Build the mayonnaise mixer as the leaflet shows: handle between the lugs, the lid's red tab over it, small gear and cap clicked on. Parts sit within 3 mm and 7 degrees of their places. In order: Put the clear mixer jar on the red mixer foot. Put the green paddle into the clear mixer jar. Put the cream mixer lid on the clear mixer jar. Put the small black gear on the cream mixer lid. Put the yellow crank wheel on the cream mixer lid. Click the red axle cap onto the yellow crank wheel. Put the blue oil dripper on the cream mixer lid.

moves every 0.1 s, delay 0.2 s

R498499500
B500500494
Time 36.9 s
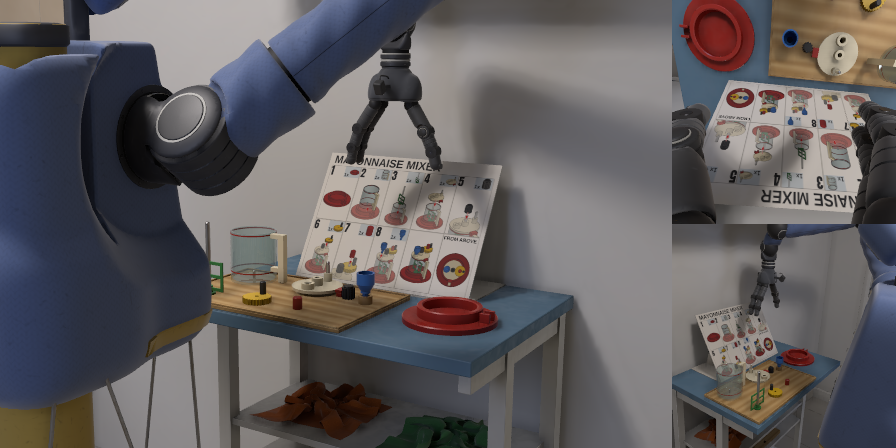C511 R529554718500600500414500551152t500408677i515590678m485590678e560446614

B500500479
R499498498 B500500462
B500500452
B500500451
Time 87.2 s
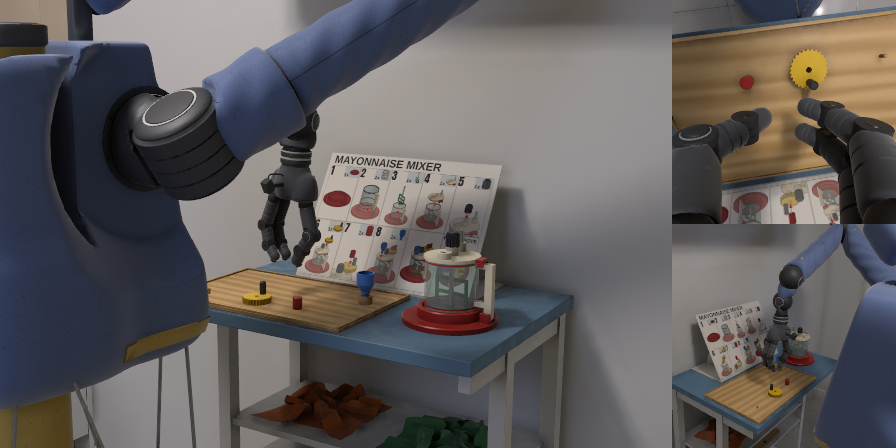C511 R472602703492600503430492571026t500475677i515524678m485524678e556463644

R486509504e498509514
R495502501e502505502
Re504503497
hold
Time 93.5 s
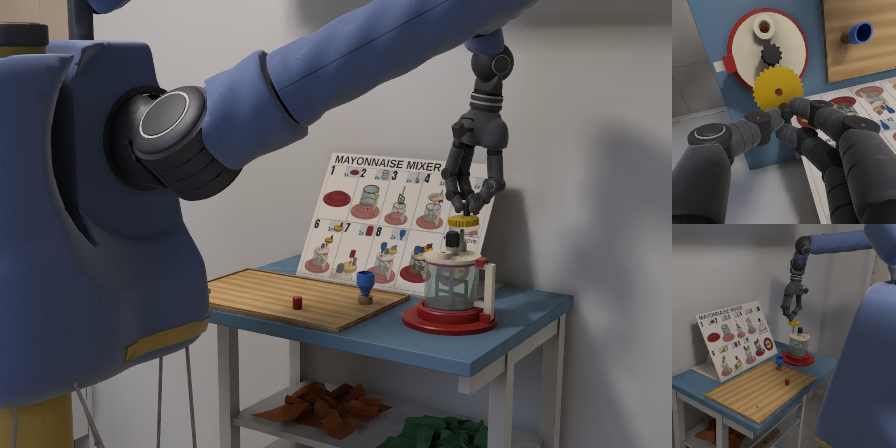C511 R564572688488599506433488574000t500489676i515514679m485502674e569466575

R499509500499501502500
R498510499
R498511500
R498511500
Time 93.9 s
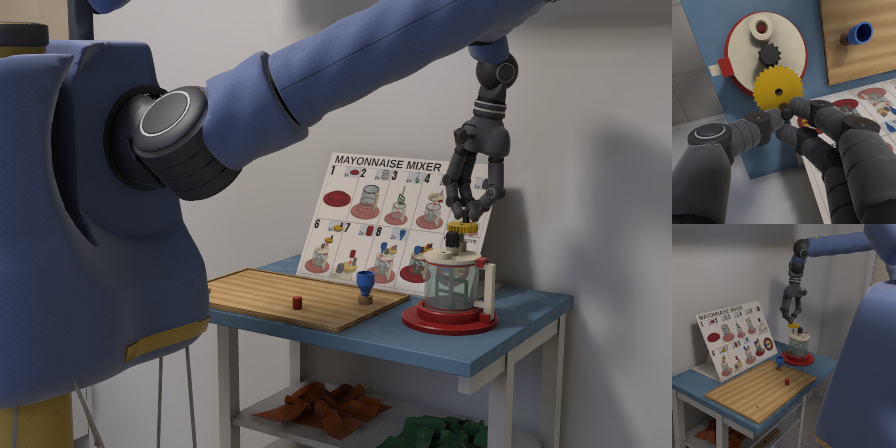C511 R564577688485599504435487575000t500489676i515514679m485502674e571468577

R499509500
R499504500
hold
hold
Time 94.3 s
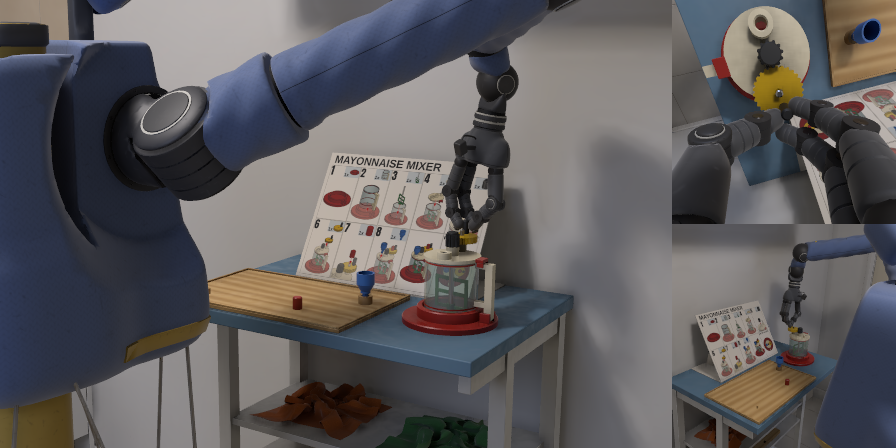C511 R564581689485599504435487575000t500489676i515514679m485502674e572470577

hold
hold
Ri500482492
R499498499
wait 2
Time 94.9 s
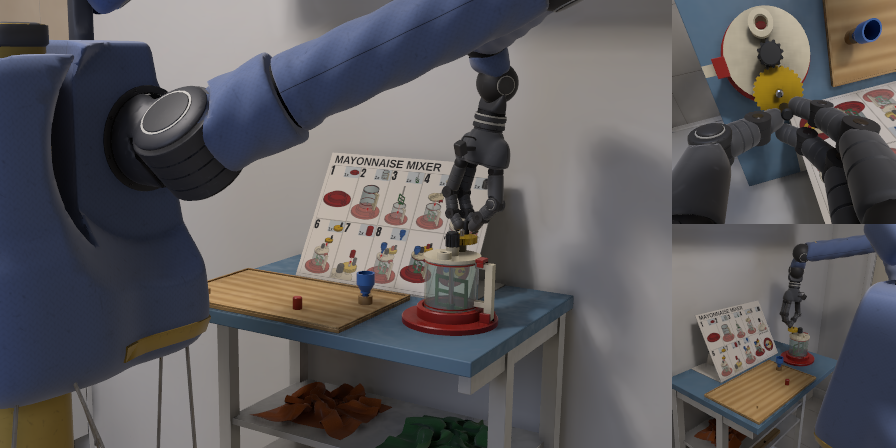C511 R564581688485599504435487575000t500489676i515514679m485502674e572470577

R498498500
hold
Rt500506497i500490496m500499499
Rt500501500i500499500m500499500
Rt500499500i500501500m500502500
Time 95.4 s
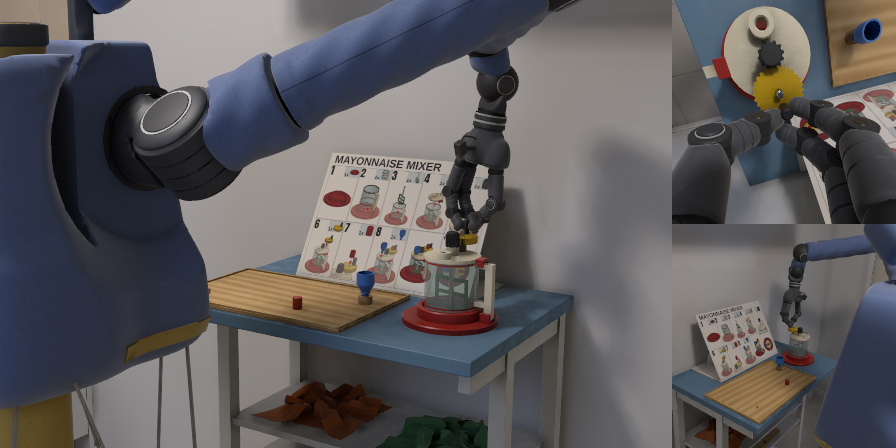C511 R564580688485599504435487575000t500488676i515514679m485502674e572470577

Rt500498500i500503500m500503500
Rt500496499i500503499m500504500
Rt500492500i500507499m500512502
Rt500490500m500514502
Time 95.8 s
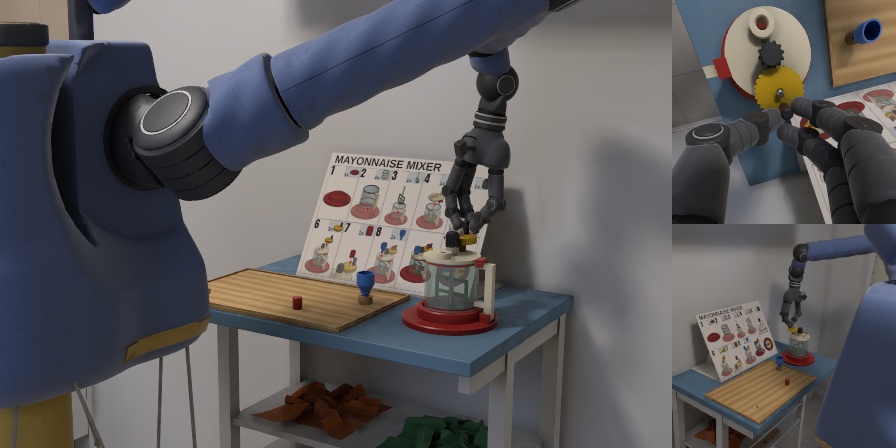C511 R564580688485599504435487575005t500485676i515518679m485505675e572470577

Rt500494501i500503500m500513503
Rm500508502
hold
hold
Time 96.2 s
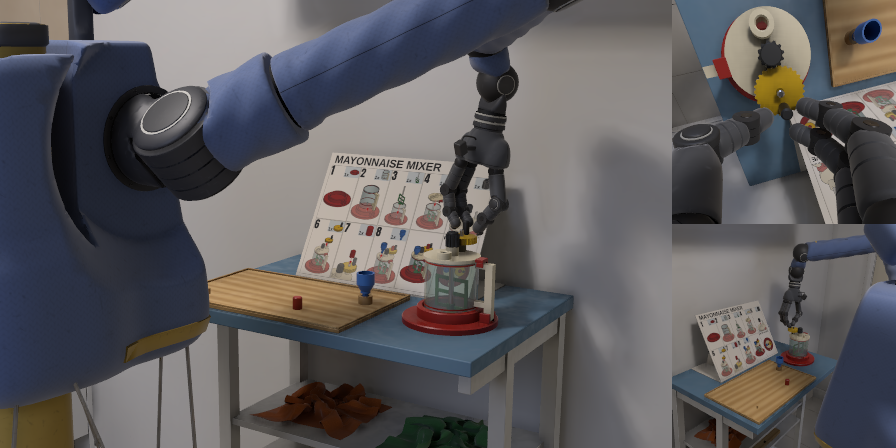C511 R564580688485599504435487575021t500477677i515522679m485519677e572470577

Rm500501500
Rm500501500
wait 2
R498488500e497494499
R496477500t500497500i500503499m500503500e494489498
R483473500500499499500e493488497
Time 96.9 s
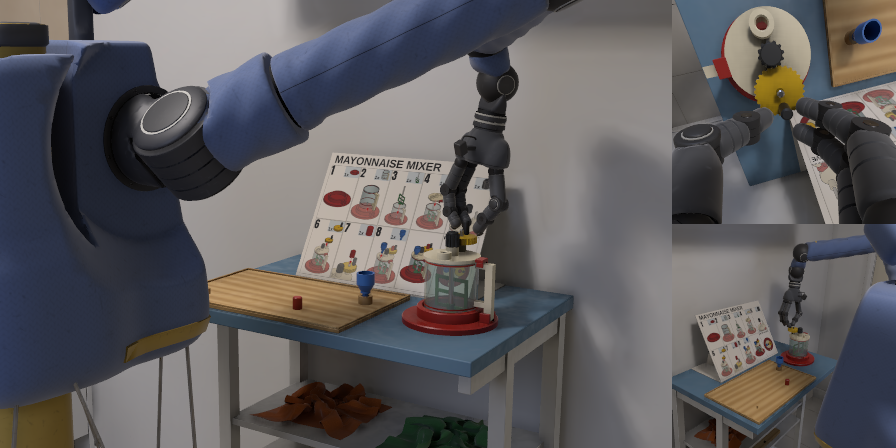C511 R564577688485599504435487575022t500477677i515522679m485521678e571469577

R469478500500498499500i500502500m500503500e494490499
R457489500500496498500e496493502
R451503500500496498500e499497506
R449512500500496498500e501500510
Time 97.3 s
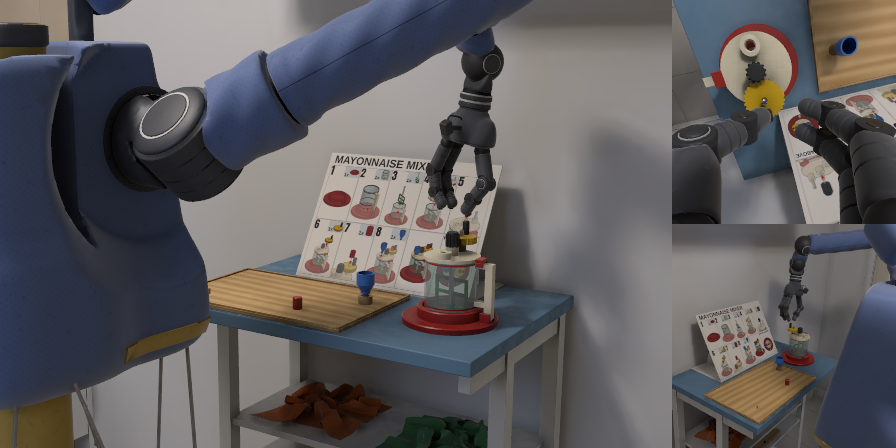C511 R550571688488599504432489572028t500474677i515524678m485524678e568464576

R449516499500496499500e502502513
R450519500500496499500e503503516
R451521500500496499500e503503520
R451521500501496499500e502503523
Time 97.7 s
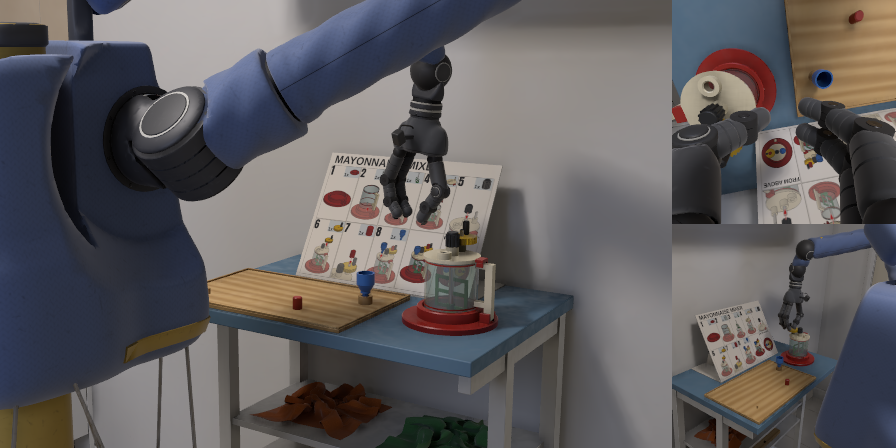C511 R531578688490599503428491569028t500474677i515524678m485525678e568462583

R452523499501497499500e501503527
R453524499500497499500
R453525500500496499500
R454526500501496499500
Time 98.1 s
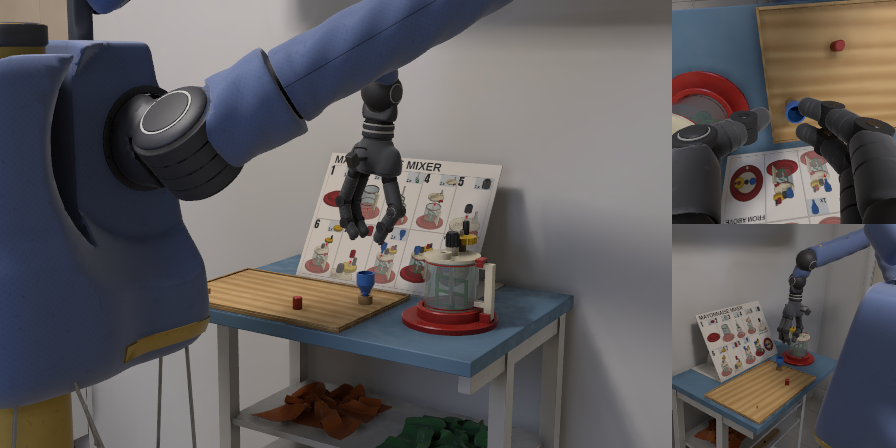C511 R511588688493600503424493565028t500474677i515524678m485525678e568462597

R454527500501496499500e497506543
R456530499500497499500e495508549
R459530500500497499500e495512550
R469527500501498500500e497515539
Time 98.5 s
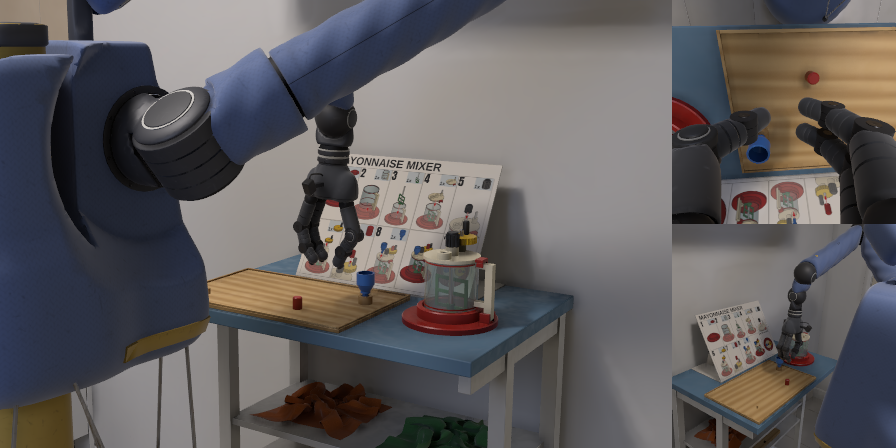C511 R492600688495600503421495561028t500474677i515524678m485525678e565463619

R480522500501498500500e500515526
R490512499e502511511
R496503499e503506500
Re504503496
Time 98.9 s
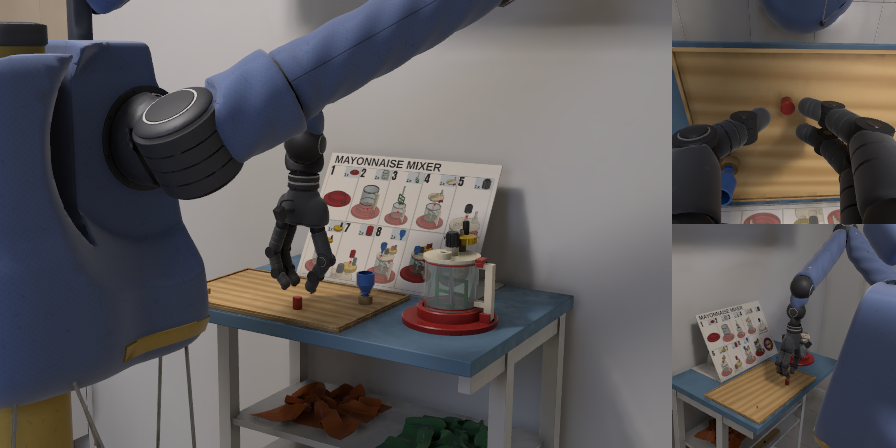C511 R482610688496600503419495558028t500474677i515524678m485525678e563468634

hold
hold
hold
hold
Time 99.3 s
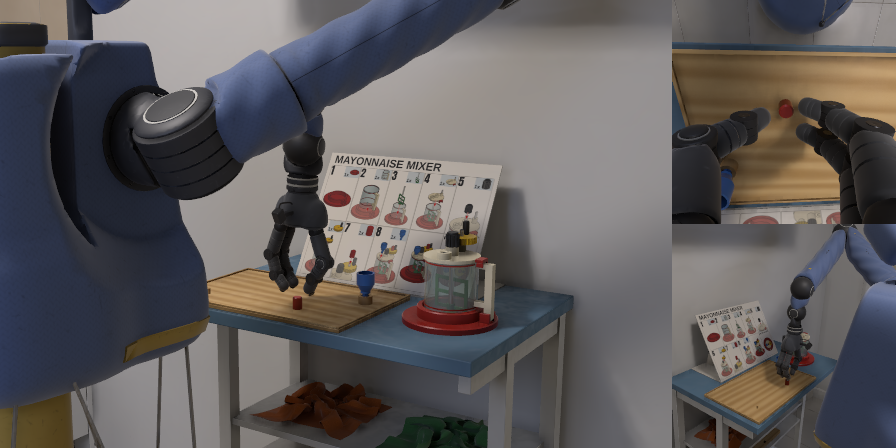C511 R482610688496600503419495558028t500474677i515524678m485525678e563468633

R499500501
hold
R499499500
hold
hold
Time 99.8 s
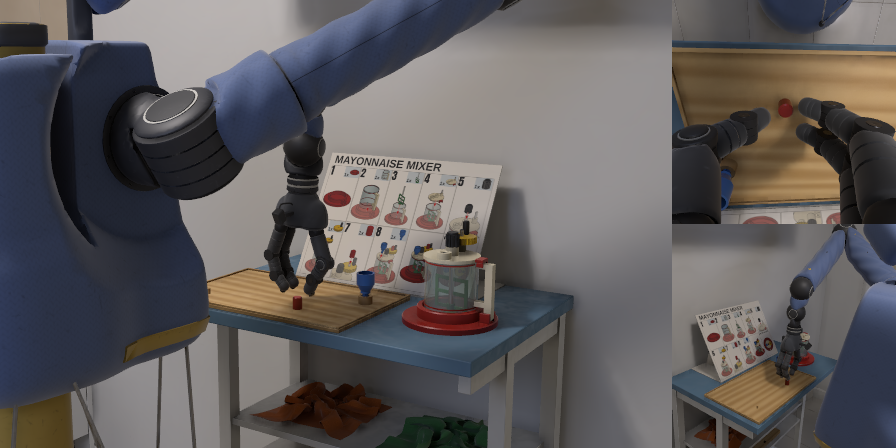C511 R482610688496600503419495558028t500474677i515524678m485525678e563468634

R499507500
R499515501t500505500i500496500m500496500
R499517501t500503499i500497499m500498500
R499513500t500508497i500493498m500494498
R499507499t500502500i500498500m500499500
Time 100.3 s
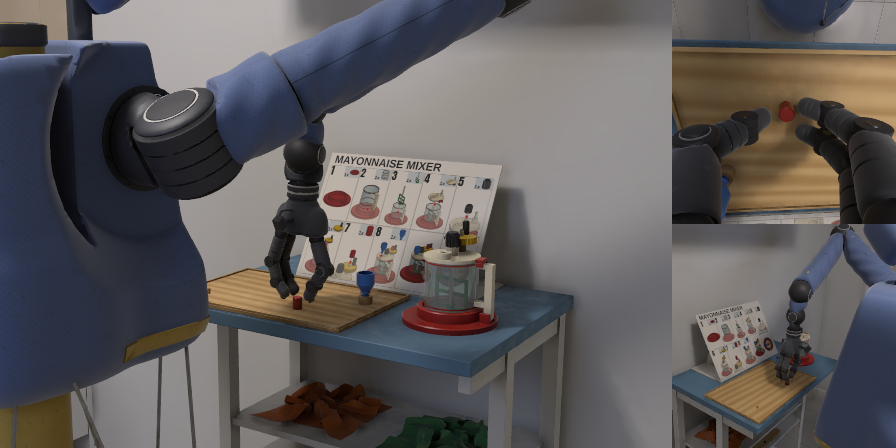C511 R482616688496600503419495558023t500477677i515522678m485522678e564473637

Rt500506499i500495499m500495499
R498499500t500498502i500501501m500500501
Rt500502500i500498500m500498500e500498498
Rt500501501i500499501m500499501
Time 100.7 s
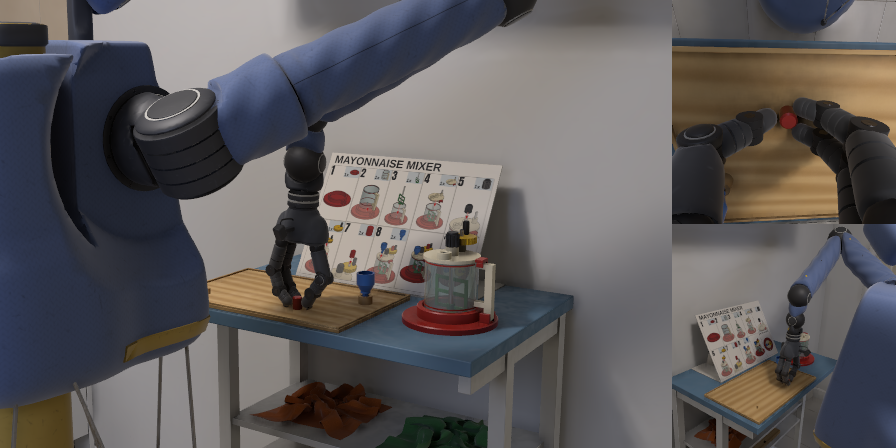C511 R482618688496600503419495558014t500482676i515518677m485519677e565474638

Rt500504501i500496501m500496501
Rt500504500i500496500
Rt500505500i500495500m500495500
Rt500499500i500500499m500494500
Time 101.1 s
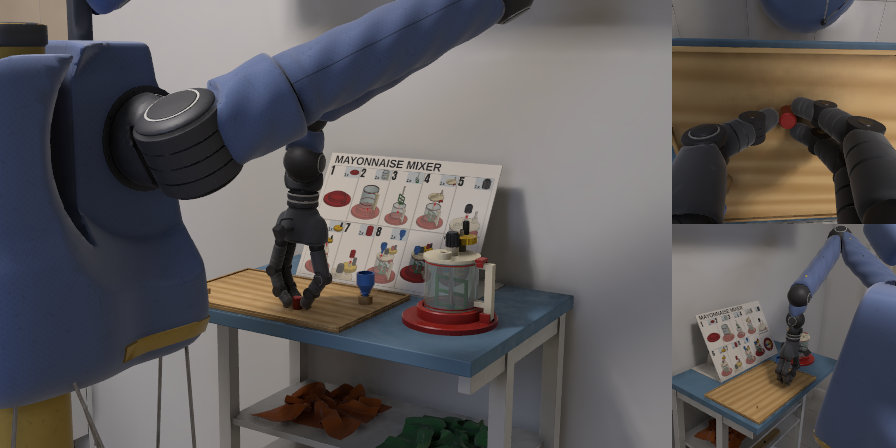C511 R482618688496600503419494558009t500484677i515516678m485516679e564474638

Rt500503499i500497499m500497499
Rt500510496i500492497m500493497
Rt500514494i500490496m500492496
hold
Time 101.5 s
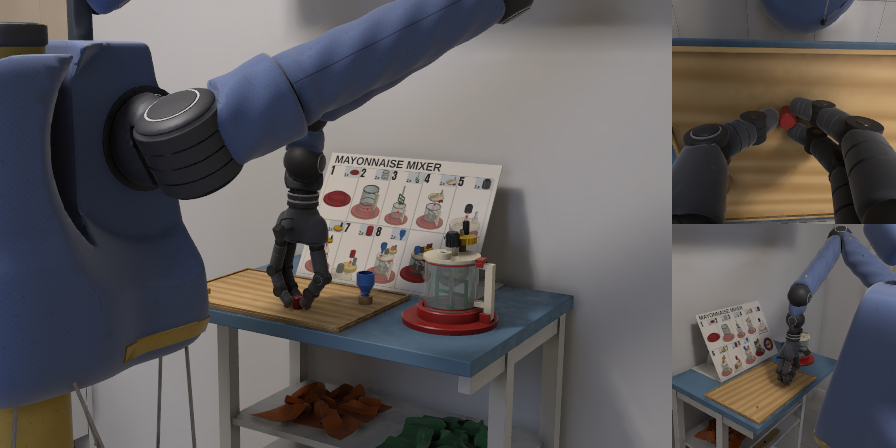C511 R482618688496600503419494558007t500485677i515514678m485514678e564473638

Rt500512495i500492497m500490496
hold
hold
R499488500
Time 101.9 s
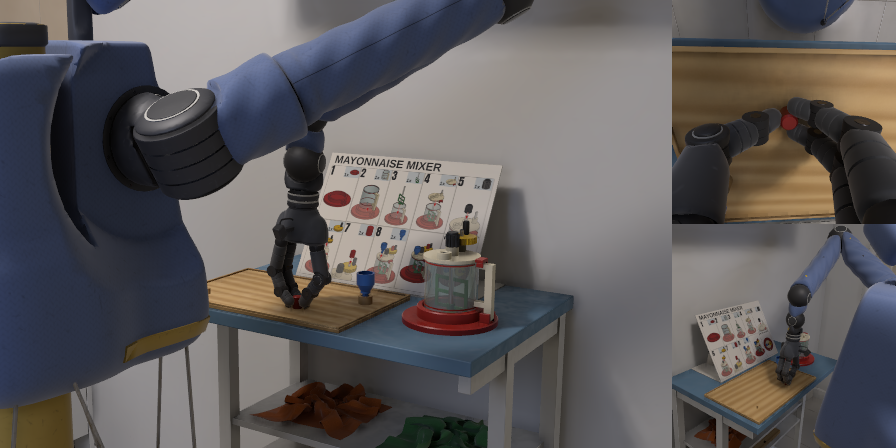C511 R482618688496600503419494558005t500487676i515513677m485514678e564474638

R500477500
R509470499500499500500
R521469498500497500500t500512495m500489496e506484457
R532468497500495500500t500514494i500492497m500487495e508486448
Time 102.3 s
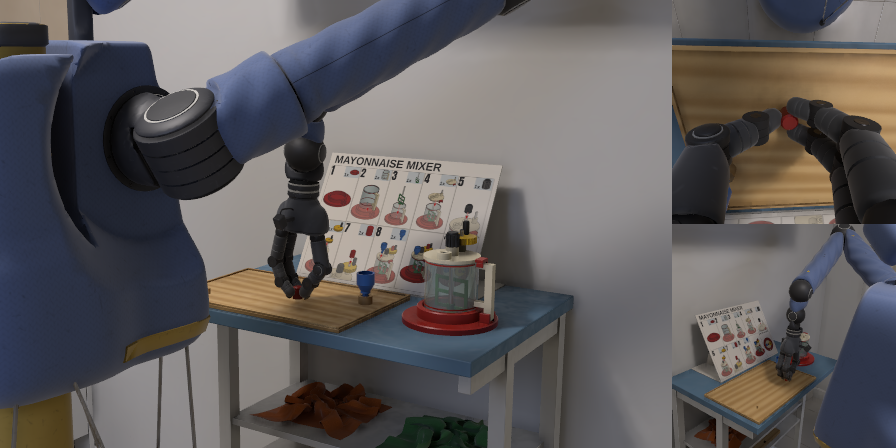C511 R486608688496600504418494557004t500487676i515512677m485514678e564468631

R538468497500494500500t500515493i500490496m500486494e509491445
R540470498499494500500t500516493m500485494e507494448
R541472497499494500500e505496452
R541472498500494500500i500495499m500484493e502497456
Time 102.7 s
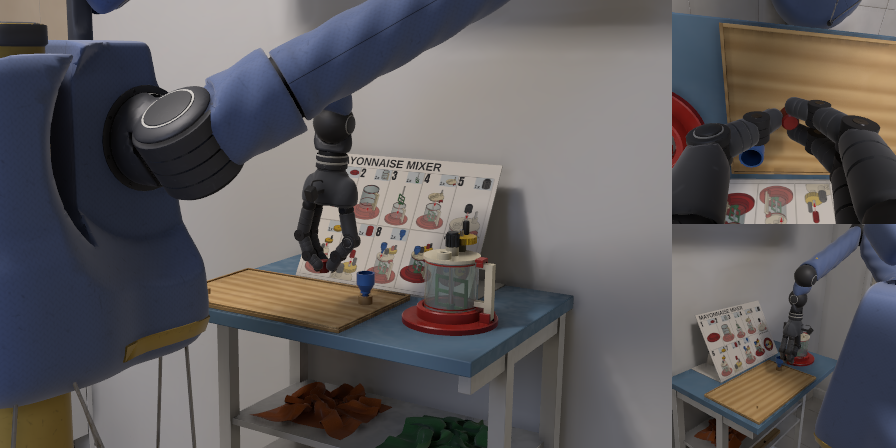C511 R503595687494600503413494550001t500488676i515508676m485515678e567463608

R542472497500494499500
R542474497499494499500
R544475497499493499500
R544476498500493499500e499499472
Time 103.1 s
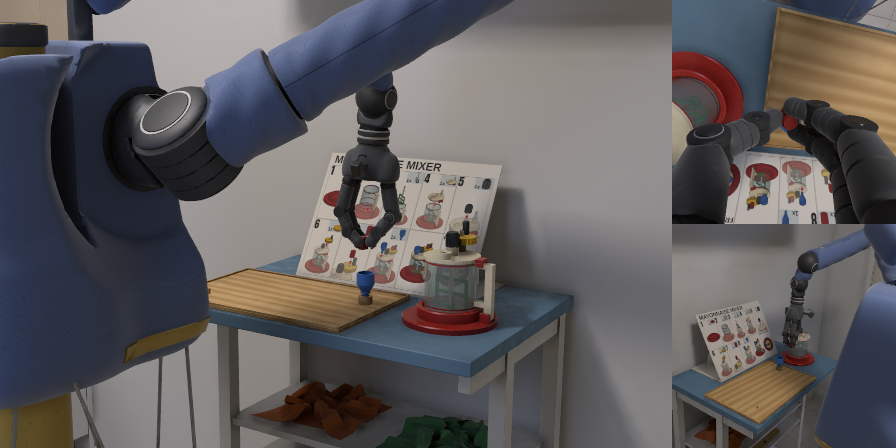C511 R519585685494600503410493542002t500488676i515509677m485515678e568462589

R544477497500494499500e497497476
R545478497500494499500e497498480
R546480497499493499500
R547484497499493498500
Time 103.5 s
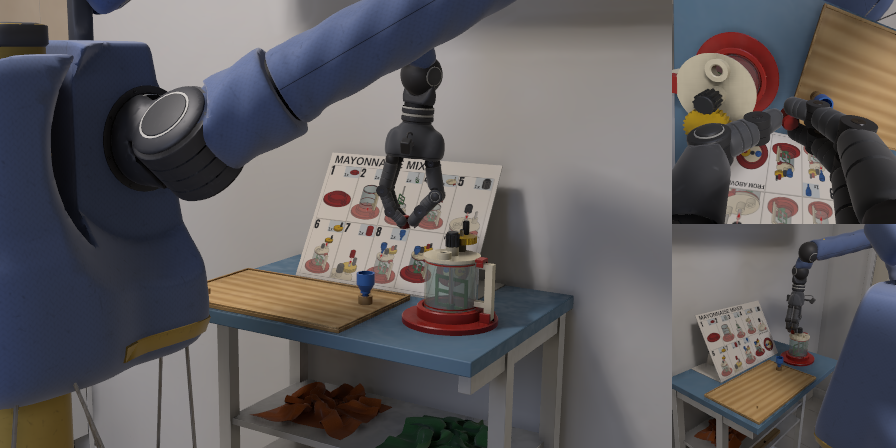C511 R539575684493600503406492533002t500488676i515509677m485515678e567462578

R545490497500493498500
R535501498500495499500e502504497
R522510499499497499500
R509509501
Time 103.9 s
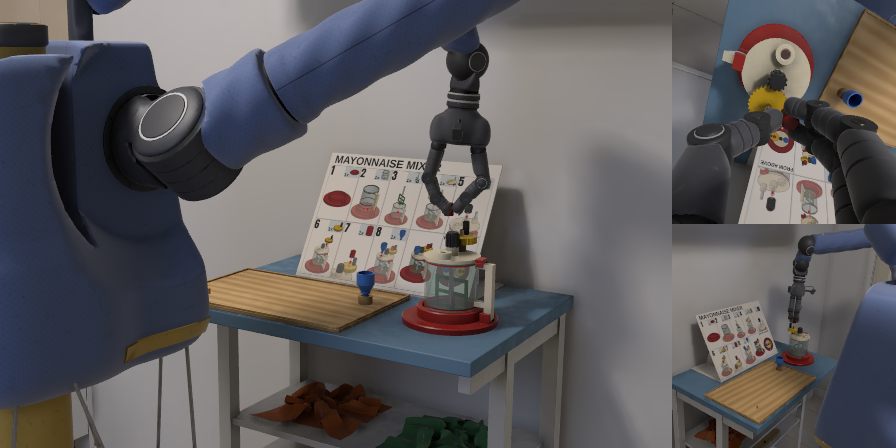C511 R558572682492600502403492524002t500488676i515509677m485515678e568463573

Rt500513494i500497499m500486494
Rt500510496i500499500m500488495
hold
hold
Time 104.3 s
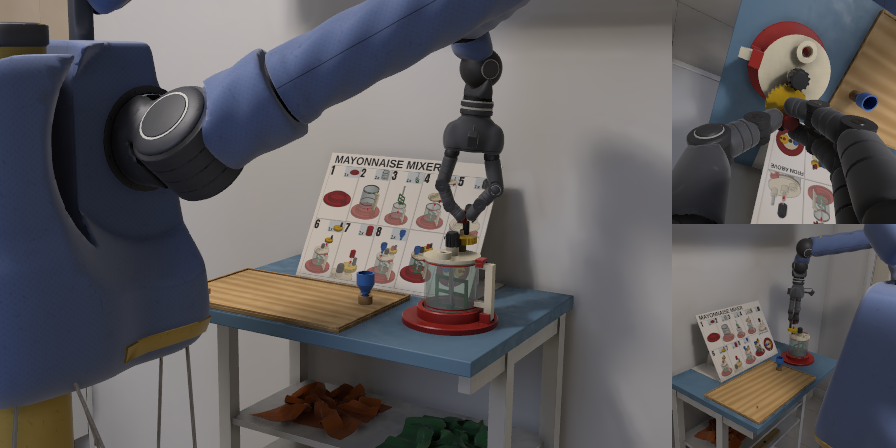C511 R561574683493600501403493523002t500488676i515509677m485515678e568463575

R499499500
R499500500
R499502500500500502500
R500503500500499505500
R501504500499499505500
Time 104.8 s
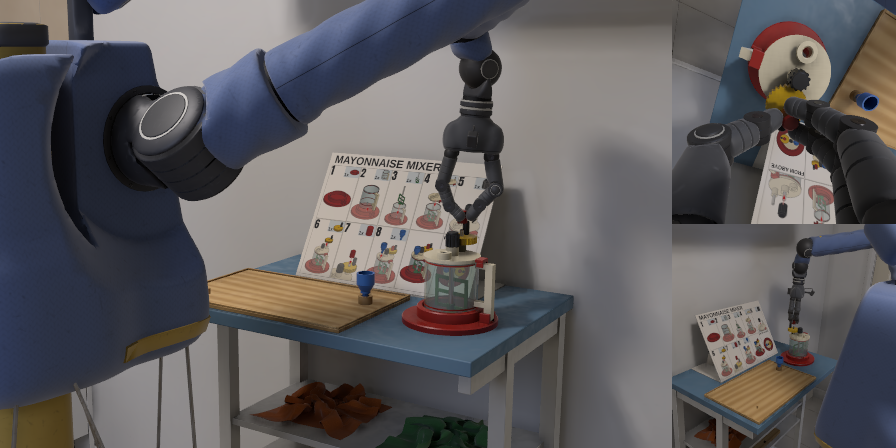C511 R561575683492600501403492523002t500488676i515509677m485516678e568464575

R501505500499500504500
R499507500499500504500
R499509500
R499510500
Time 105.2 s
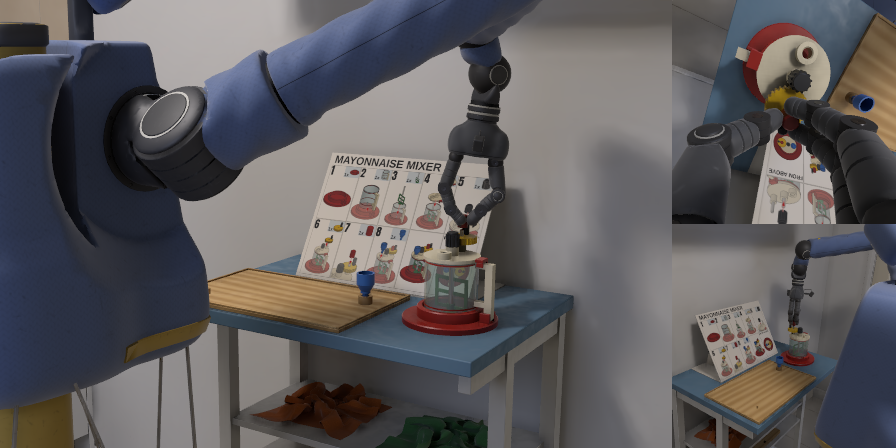C511 R562578683485599499403486522002t500488676i515509677m485516678e570466576

R498509500
R498509500
R499509500t500511495i500498499m500485494
R499508499t500513494i500492496m500486495
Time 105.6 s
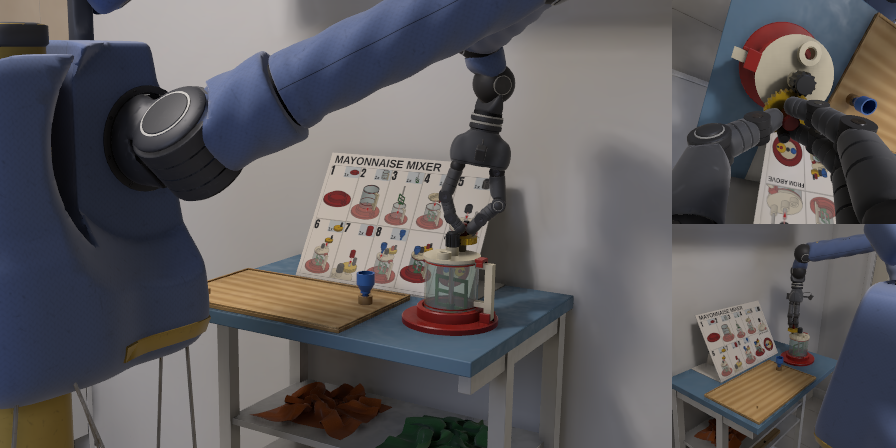C511 R561581683484599499404485522002t500488676i515509677m485516678e571468576

Rt500514493i500491496m500485495
hold
hold
R498504499
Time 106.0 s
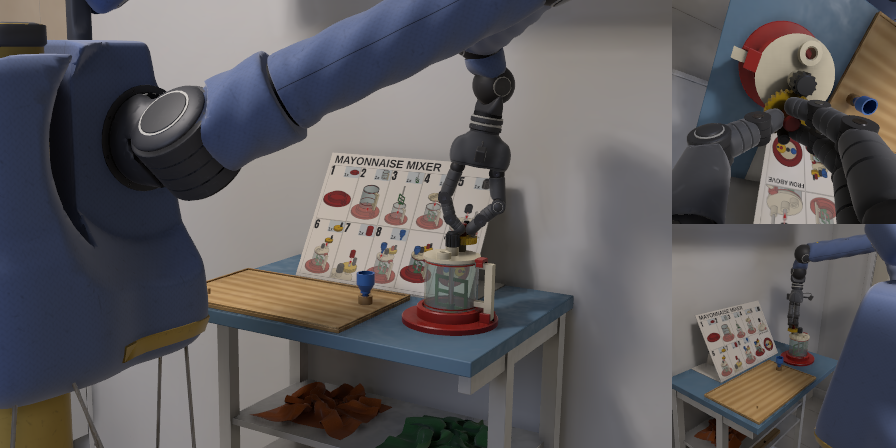C511 R562581683484599500404485522001t500489675i515510676m485516678e571469576

R498501499e499499501
R499498500e498497501
R498495500
hold
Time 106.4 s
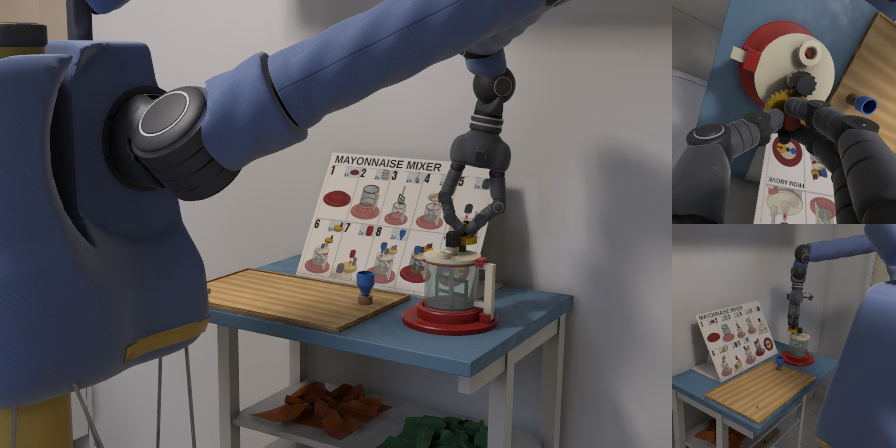C511 R562581683484599500404485522002t500489675i515510676m485516678e571468576

Rt500513495i500492497m500486495
Rt500509496i500495498m500488496
hold
Rt500511495
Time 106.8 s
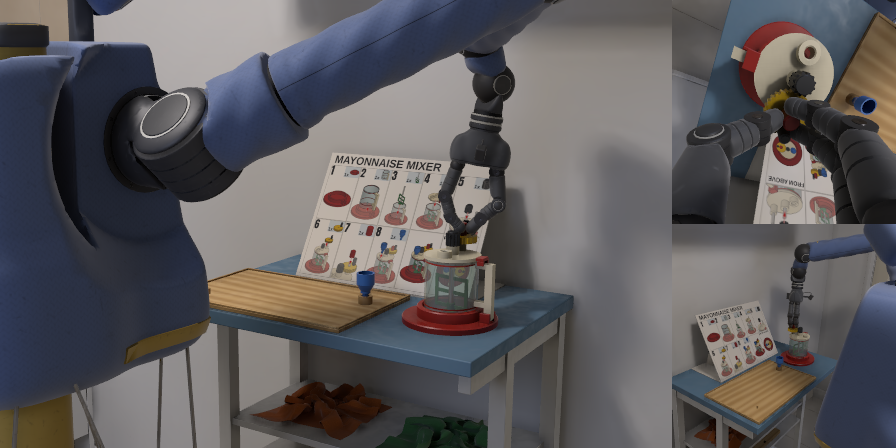C511 R561580683485599499404485522002t500488676i515509677m485516678e570468576

hold
R499499500
R499502500
R499503500
hold
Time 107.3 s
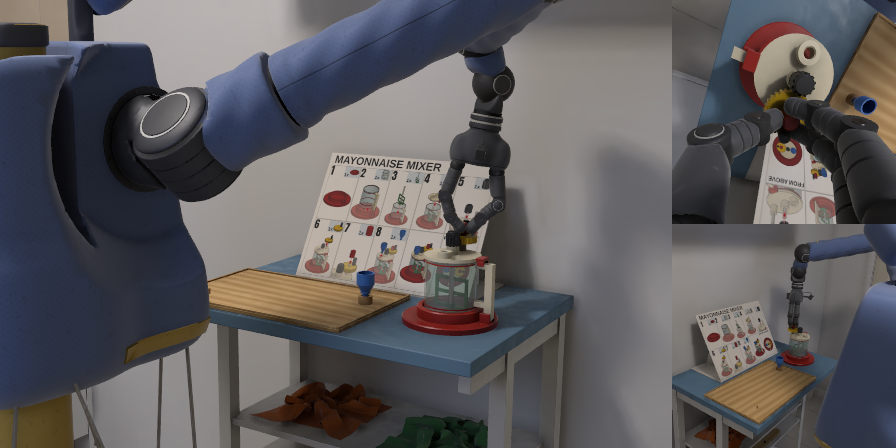C511 R562581683485599500404485522002t500488675i515509677m485516678e571468576

Rt500505498i500497499m500494498
Rt500500501i500499500m500499500
R498500499t500498500i500502500m500501500
Rt500497500i500503500m500503500
R499499500t500496499i500505500m500504500
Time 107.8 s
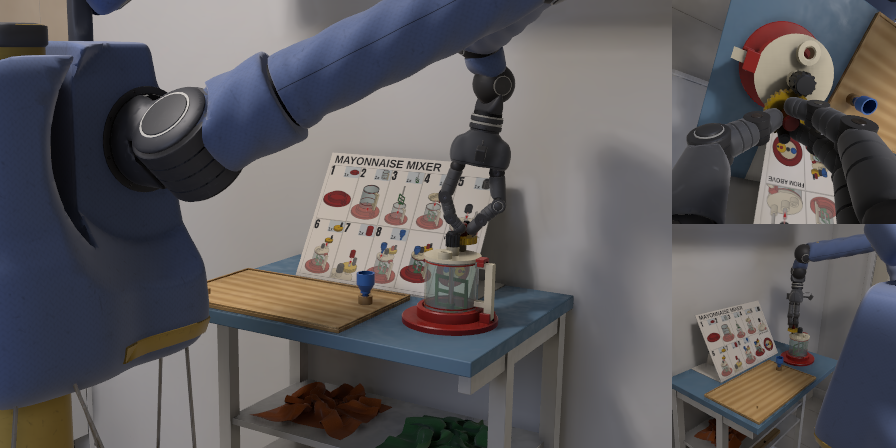C511 R562581683484599500404485522004t500487676i515509676m485517678e571468576

Rt500493500i500509501m500506500
R498498500t500493501i500511502m500505500
Ri500511502
Ri500511503
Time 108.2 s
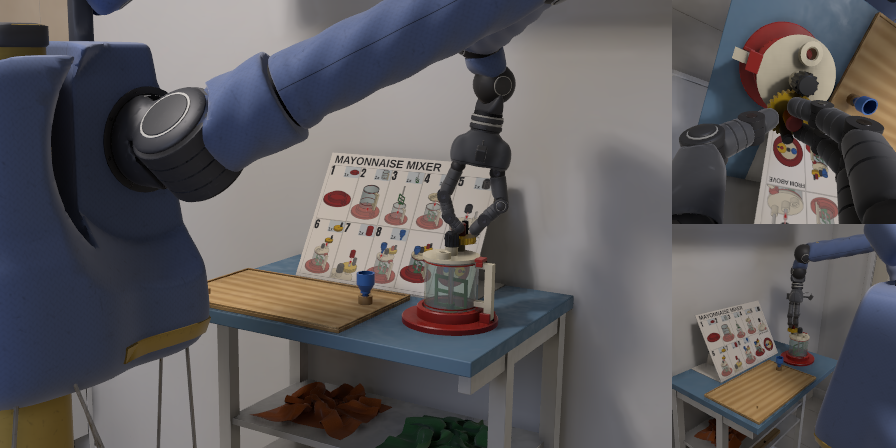C511 R562581683485599499404485522018t500480676i515516676m485524678e571468576

Ri500510502
Ri500510502m500498499
Ri500509502m500497499
Ri500509503m500495499
hold
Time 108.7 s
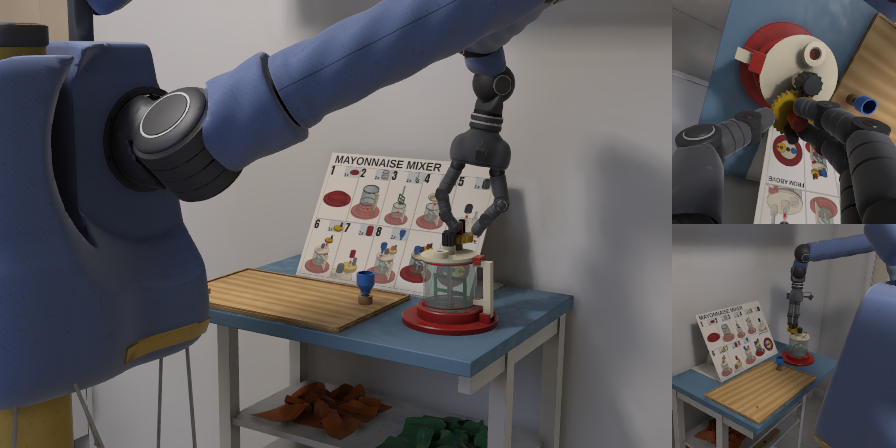C511 R562581683485599499404485522023t500478677i515520677m485527679e571468576

R500499500m500494499
R503499499i500501500m500496499
R504498499i500495499m500498500
R503498499i500494498m500498500
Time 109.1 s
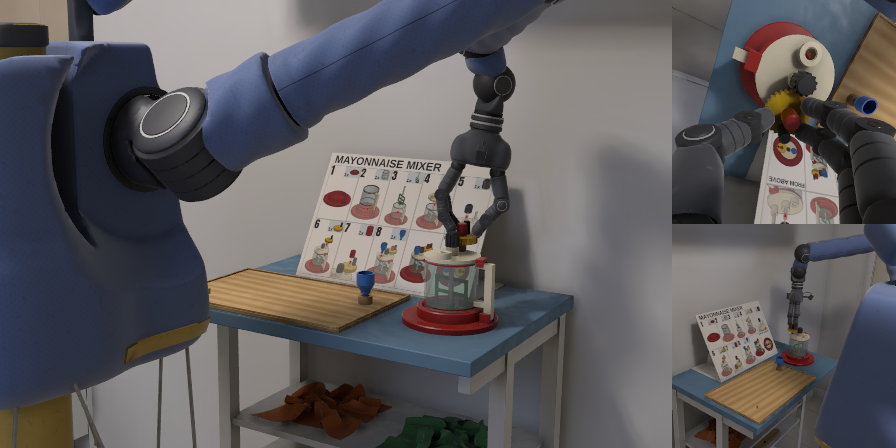C511 R563581682484599499404485522024t500478677i515527679m485522678e571468576

R501497499i500495499m500497500
R500496499
Ri500498500
hold
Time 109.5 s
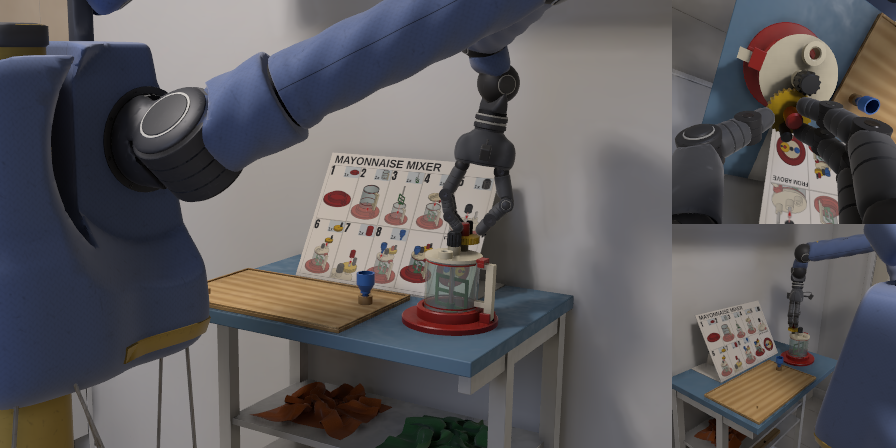C511 R564580682484599499404485522021t500478677i515522678m485521678e571468576

Ri500498500
Ri500498499
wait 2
R498498500
R498497499
hold
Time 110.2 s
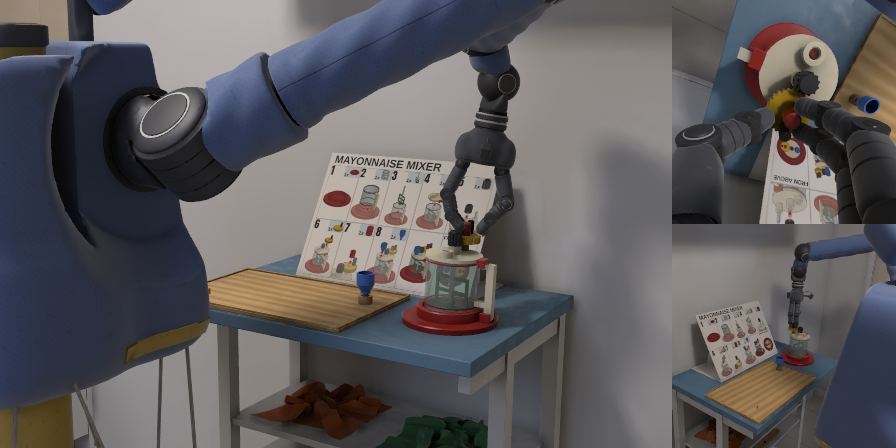C511 R564580682485599499404485522020t500478677i515520678m485520678e570468576

hold
Ri500499500
hold
R497498501
R495497501
R494494501
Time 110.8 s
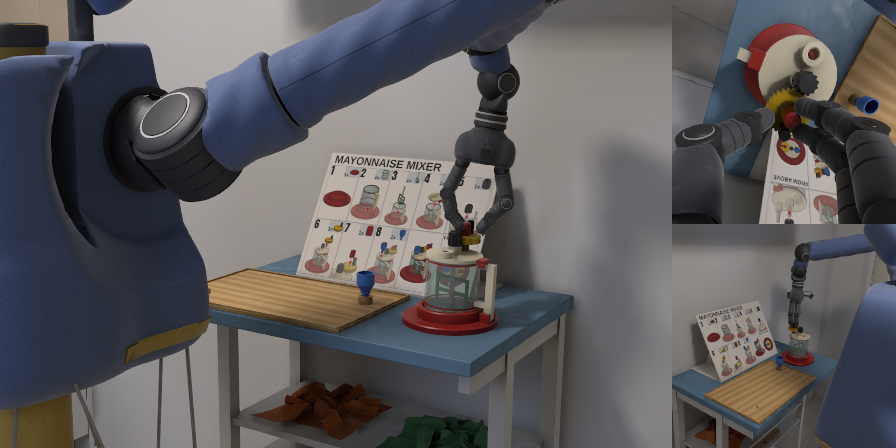C511 R563580682485599499404485522019t500478677i515520678m485520678e570468576

R495489500
R497484500i500501500
R498481500i500501500e496492499
R499484500m500501500e496493500
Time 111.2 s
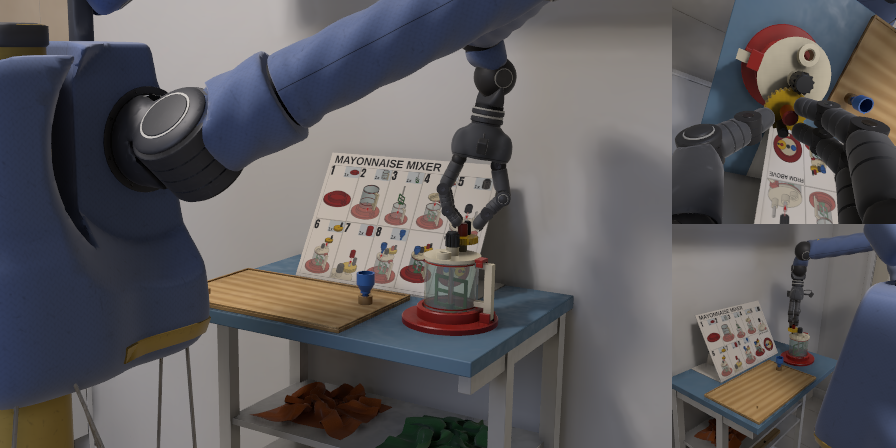C511 R562576682485599499404485522019t500478677i515520678m485520678e570466575

R498491500e499497500
hold
hold
R499499500
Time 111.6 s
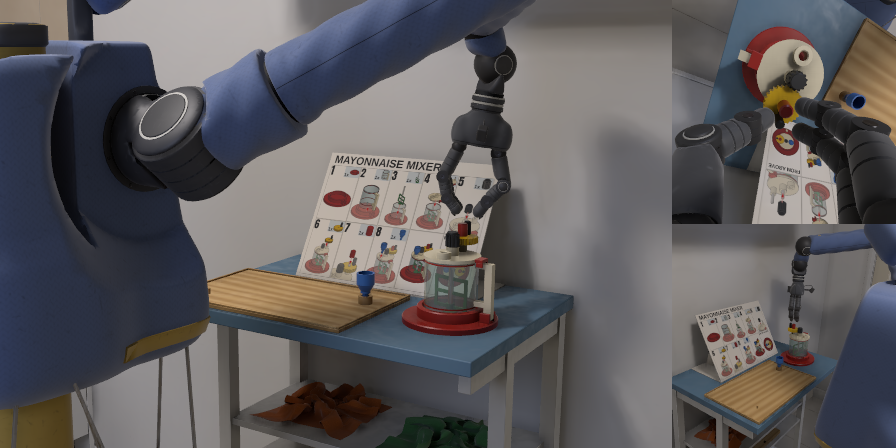C511 R562572682485599499404485522020t500478677i515521678m485520678e568464575

R496493501t500491500i500508500m500508500
R491483503t500486500i500514500m500514500
R480483506500500499500t500488500
R465495511500499498500e497494510
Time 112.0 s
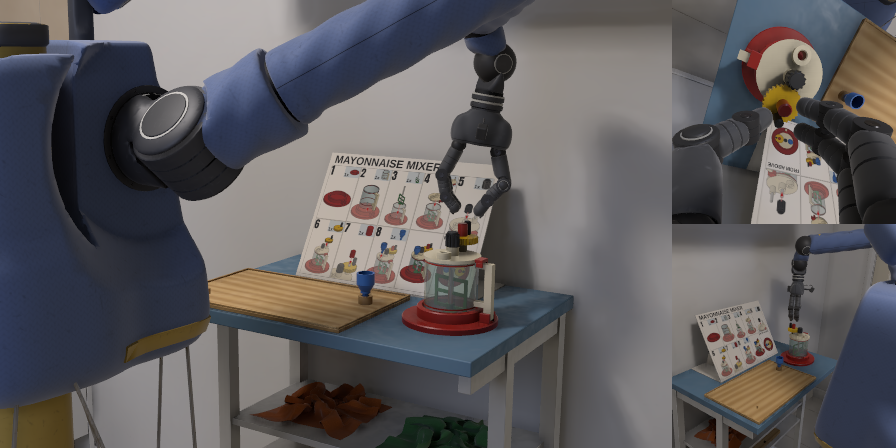C511 R561569683485599499404485522034t500471677i515527678m485527678e568462575

R456508514501499498500e500499515
R455517515501499498500e503502519
R458523513501499498500e505506521
R459526513e505508524
